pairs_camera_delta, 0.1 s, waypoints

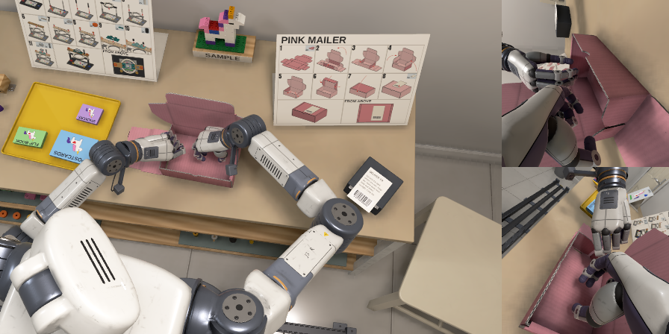R -112 -28 1345, 0 36 93, -97 -21 8, 34, tips 15 22 125, 23 71 125, 6 72 125, -10 40 66, -22 39 59. L -242 -73 1369, 12 -40 91, -99 -15 7, 25, tips 17 -19 106, 17 -74 108, 6 -44 75, -10 -40 66, -22 -39 60. Base. Camera 1330, 0 -35 -94

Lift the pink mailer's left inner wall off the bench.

R: position x=+5 y=+9 z=+24 rotation rx=+0.3 ry=-2.3 rz=-1.1 grip=+1 thumb thumb_x=+0 thumb_y=+0 thumb_z=+0 index index_x=+0 index_y=+0 index_z=+1 middle middle_x=+0 middle_y=+0 middle_z=+0 ring ring_x=+0 ring_y=+0 ring_z=+0 little little_x=+0 little_y=+0 little_z=+0 | L: position x=-9 y=+2 z=-11 rotation rx=-4.7 ry=+0.0 rz=+0.3 grip=-1 thumb thumb_x=+0 thumb_y=+0 thumb_z=+0 middle middle_x=+0 middle_y=+0 middle_z=+0 ring ring_x=+0 ring_y=+0 ring_z=+0 little little_x=+0 little_y=+0 little_z=+0 | base forward=+0 left=+1 turn_left=+0.0
